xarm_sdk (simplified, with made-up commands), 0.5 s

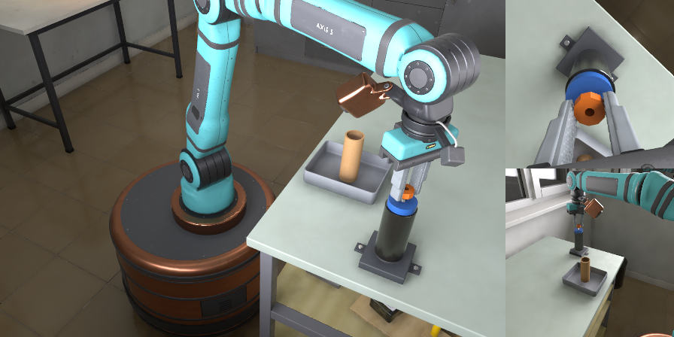R 662 -369 181, 0 1 -100, -69 -72 0, 27. Camera 643 -1002 686, -30 72 -62, 93 38 -1
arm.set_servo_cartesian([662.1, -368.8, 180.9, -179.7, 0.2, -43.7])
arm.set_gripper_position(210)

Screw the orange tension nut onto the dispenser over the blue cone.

arm.set_servo_cartesian([661.9, -368.7, 174.8, -179.8, 0.1, -84.7])
arm.set_gripper_position(121)
